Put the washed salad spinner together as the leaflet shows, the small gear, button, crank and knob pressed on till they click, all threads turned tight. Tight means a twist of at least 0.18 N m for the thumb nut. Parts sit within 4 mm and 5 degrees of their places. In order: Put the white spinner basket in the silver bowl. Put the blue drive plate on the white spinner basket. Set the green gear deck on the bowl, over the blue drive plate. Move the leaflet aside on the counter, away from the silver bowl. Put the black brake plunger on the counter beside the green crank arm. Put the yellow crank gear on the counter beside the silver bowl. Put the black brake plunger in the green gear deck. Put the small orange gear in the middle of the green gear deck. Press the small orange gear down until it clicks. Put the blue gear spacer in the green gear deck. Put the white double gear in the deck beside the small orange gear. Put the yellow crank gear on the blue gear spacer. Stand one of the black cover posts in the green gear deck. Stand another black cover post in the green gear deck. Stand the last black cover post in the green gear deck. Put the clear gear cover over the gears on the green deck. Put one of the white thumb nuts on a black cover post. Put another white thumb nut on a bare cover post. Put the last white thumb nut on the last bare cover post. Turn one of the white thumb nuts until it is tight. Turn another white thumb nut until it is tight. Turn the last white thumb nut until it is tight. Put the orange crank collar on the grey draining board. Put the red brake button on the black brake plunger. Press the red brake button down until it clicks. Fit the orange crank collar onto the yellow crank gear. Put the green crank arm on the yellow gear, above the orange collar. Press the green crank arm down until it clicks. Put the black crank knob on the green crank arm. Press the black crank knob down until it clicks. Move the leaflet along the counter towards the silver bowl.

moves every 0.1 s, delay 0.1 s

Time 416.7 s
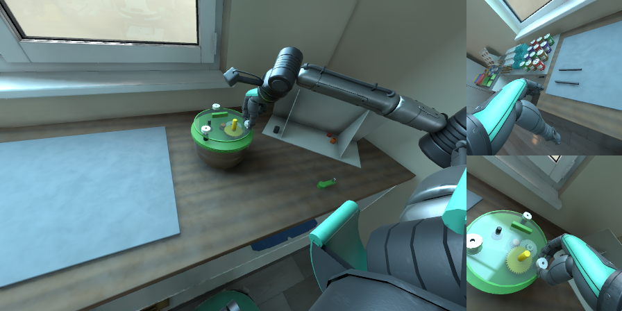C544 R519571366499600502496498600017t514531624i524563625m506562625r490540559l479540554e603531306 L368557233499600500590501457096t515512623i521394624m504394625r487393622l472396602e402572167 E465535

R500498502500554499500t504516495i499492498m500493498l500500499
R500499502500549498500t501506498i499497499m500497499r499500500e458482529
R500499501500541498500t499500500i500501500m499500500r499499501l500500501
R500498501500526499500t500499500m500501500
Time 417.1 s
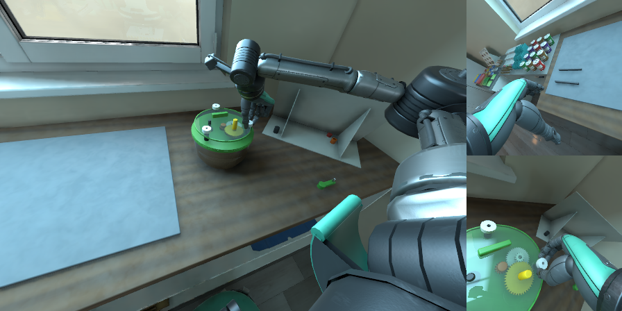C544 R520571366501600502563498578018t513529624i524563625m506562625r490541558l479540552e587523319 L368557233499600500590501457096t515512623i521394624m504394625r487393622l472396602e402572167 E465535

Rt501499500i500502500m500502500
Rt501498500i500503500m500502500
Rt501496500i500505500m500505500r500500501
Rt502496500m500505500r500501503l500500502
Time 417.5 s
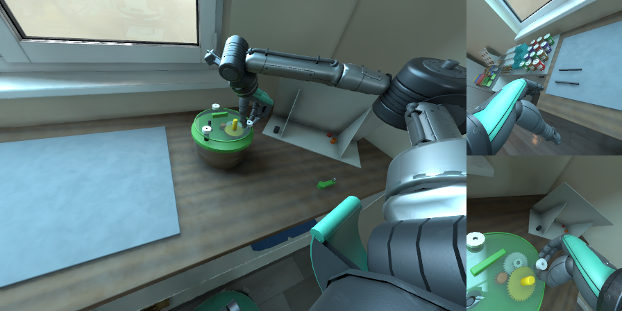C544 R519571367501600502574497567024t513527624i524566625m506565625r490540559l478540553e581521322 L368557233499600500590501457096t515512623i521394624m504394625r487393622l472396602e402572167 E465535

Rt502497500i500503500r500500504
Rr500499503
R500500499500489500500t501500500r500499503l500500502
R500499499500474500500m501501500
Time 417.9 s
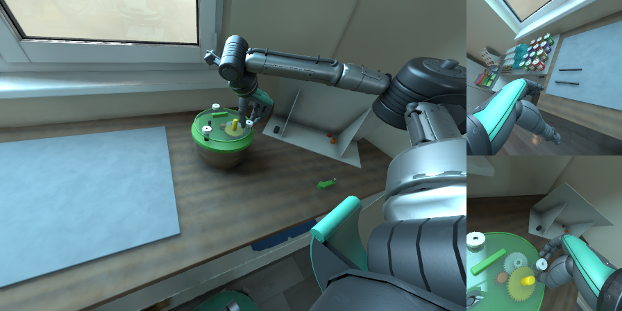C544 R519571367502600502573498568031t515524624i524569625m506569625r490540562l478540555e581521322 L368557233499600500590501457096t515512623i521394624m504394625r487393622l472396602e402572167 E465535

R501499499500460500500r500500502
R501499498500452500500r500500502l501500502
R500500498500448500500
R500500498500447501500r500501501
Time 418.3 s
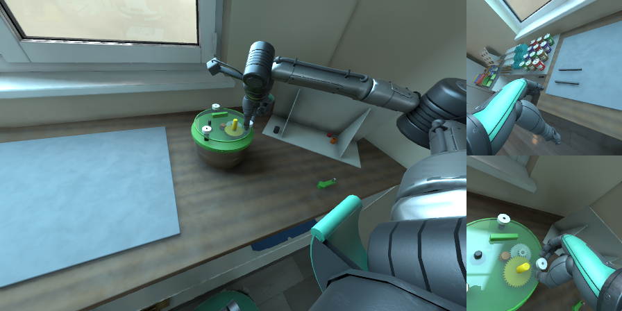C544 R519570366501600502524497597031t515524624i524569625m507570625r490539565l478540558e593525315 L368557233500600500590501457096t515512623i521394624m504394625r487393622l472396602e402572167 E465535

R500500498499446501500r500501501l500500501
R501500499500446501500t500502500i500498500m500498500l500499501
R501500499500447501500t500505500i500495500m500495500
R501500500500448502500t500505500
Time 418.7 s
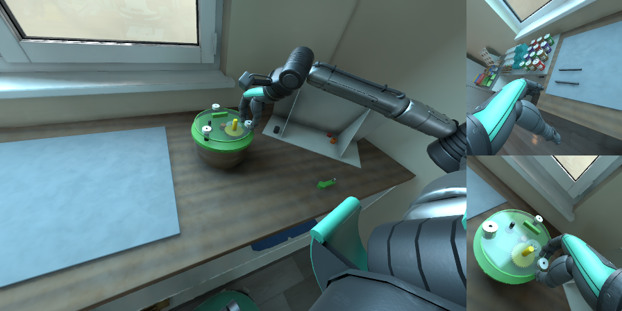C544 R519571366500600502450498587030t515524624i524568625m507569625r490540566l478539559e605532303 L368557233500600500590501457096t515512623i521394624m504394625r487393622l472396602e402572167 E465535

R501500500500452502500t500505500i500495500m500495500
R501501500500459502500t500505500i500495500m500501500
R500501500500473501500
R500500500t500502499i499499500m500497499
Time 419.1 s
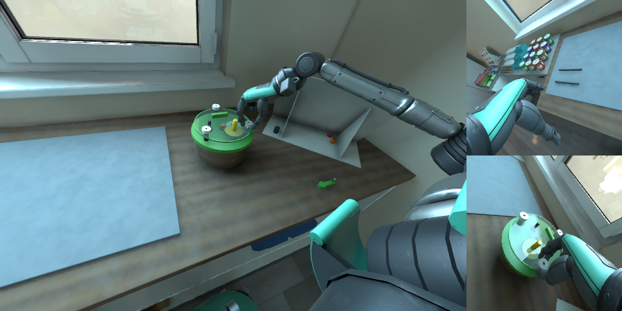C544 R520571365498600501408498540020t515530625i524562626m507566626r490540566l478539559e607533301 L368557233499600500590501457096t515512623i521394624m504394625r487393622l472396602e402572167 E465535

Rt500510497i499496498m499493498r500500498l501500499
Rt501517494i498493497m499489496r500500497l501500497
Rt501519494i499491497
Rt501519494m500490497r500500497
Rt501518494r500500497l501501497
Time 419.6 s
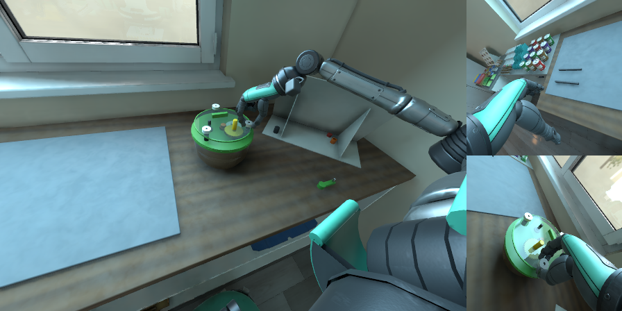C544 R520571365498600501407497536016t516532624i523561625m506564625r490540564l479539557e606532302 L368557233499600500590501457096t515512623i521394624m504394625r487393622l472396602e402572167 E465535

hold
R501500500r500500497
Rm499490496r500500497l500500498
hold
Rr500501497l500500498
R500500500499505500500
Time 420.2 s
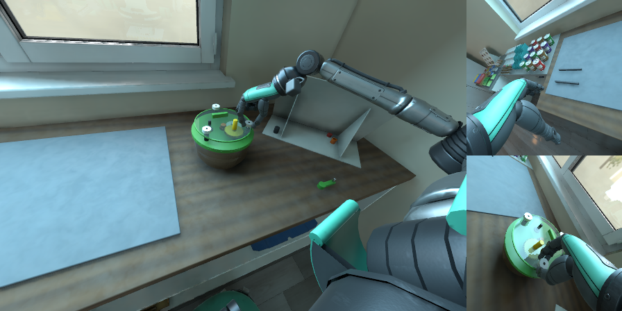C544 R520571365498600501407497536016t516532624i524561625m506564625r490540559l479540553e606532302 L368557233499600500590501457096t515512623i521394624m504394625r487393622l472396602e402572167 E465535

R500500500499519500500t500513496i499495498m500492497l500501499
R500500500500534500500t500512496m500493497r500501499
R500500500500545499500t500513496m500492497
R500500500500550499500t500515495i499493498m500490496r500501499l500501499
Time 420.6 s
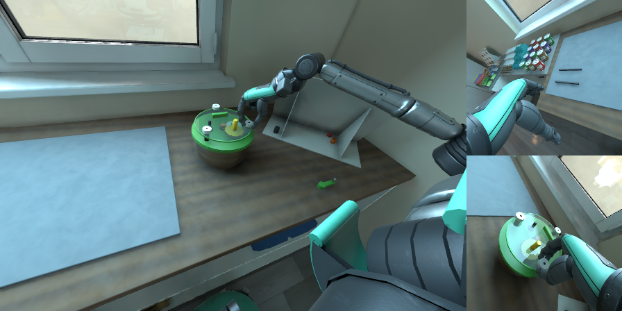C544 R520571365498600501418498558016t515532624i524561625m506565625r490541557l479541552e607533300 L368557233499600500590501457096t515512623i521394624m504394625r487393622l472396602e402572167 E465535

R499499501501553500500t501517494m500489496r499501499
R499499501501555500500t501518494
R500499502501555500500i498493498r499501499
R500499502500555499500e465486536
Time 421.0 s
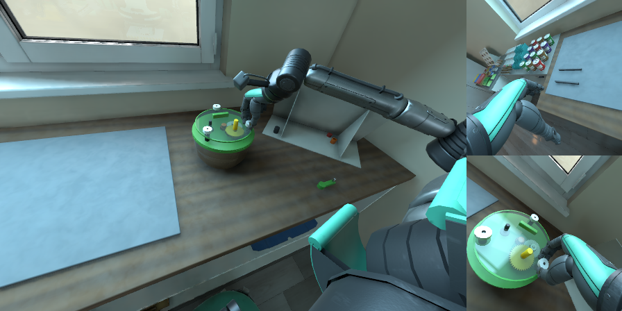C544 R519571366499600502478498598016t515532624i524560625m507565625r490542556l478542551e604531305 L368557233499600500590501457096t515512623i521394624m504394625r487393622l472396602e402572167 E465535

R500499502500555499500
R501498501500553499500t501512496i499495498m499493497
R501499501500547499500t500503499i500499499m500498499
R501499500500537499500t500499500i500501500m500501500e467491518
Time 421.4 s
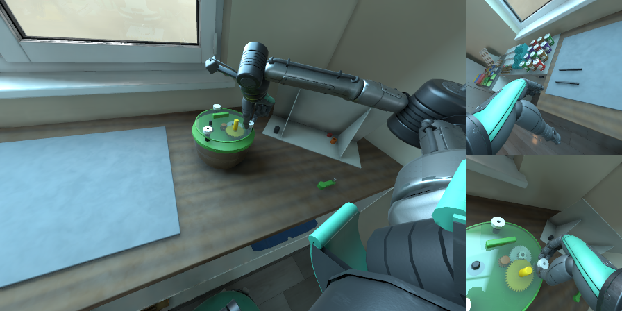C544 R520571366500600502552498585016t515531624i523560625m507564625r489543556l478542551e589526318 L368557233499600500590501457096t515512623i521394624m504394625r487393622l472396602e402572167 E465535

R501498499500521499500t500499500i500502500m500502500
R501498499t500499500i500502500m500502500
Rt500498500i500503500m500503500
Rt500495500i500507500m500505500r500499502l500499501
